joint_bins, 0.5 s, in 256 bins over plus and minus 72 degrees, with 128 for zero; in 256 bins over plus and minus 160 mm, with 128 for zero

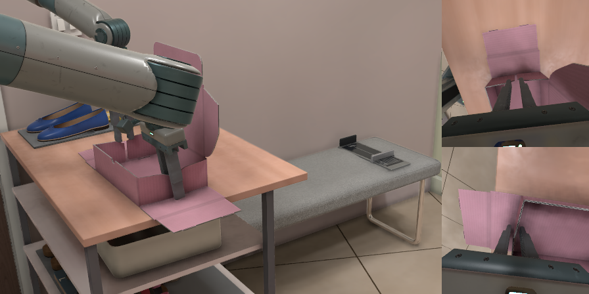R joints 69 12 -96 90 61 -78 76, 584 28 761, 13 1 -99, -12 99 0, 24. L joints 88 50 -114 108 82 -63 -24, 549 289 820, 0 -5 -100, 99 12 -1, 22. Torso joints 731. Base. Camera 179 -1142 1331, 38 85 -36, 90 -42 -5

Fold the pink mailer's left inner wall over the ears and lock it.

128 128 128 128 127 128 128 0 129 128 128 128 129 127 128 45 128 128 128 128
